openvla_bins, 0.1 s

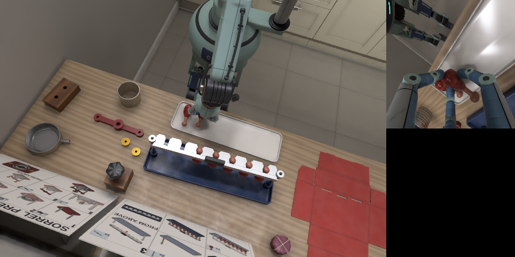R 37 -63 995, -11 17 98, -29 94 -19, 29, tips 0 -22 145, 20 11 146, -19 11 145. Base. Camera 910, 9 -45 -89

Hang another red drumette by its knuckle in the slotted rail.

126 131 125 114 124 126 26 128 128 128 128 128 128 128 128 128 128 128 128
